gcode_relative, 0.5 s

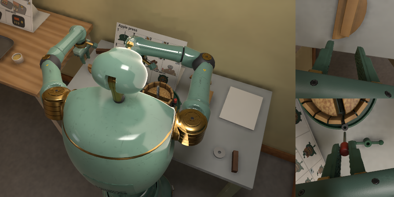R 386 24 1026, 0 -1 -100, -98 19 -1, 14. L 585 408 848, -1 1 -100, -97 25 1, 38. Base. Camera -357 -201 2015, 53 13 -84, 21 -98 -2

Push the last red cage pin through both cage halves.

T1 G91 G1 X-1.5 Y-3.5 Z-33.1 A-0.5 B0.1 C0.2 S0.0
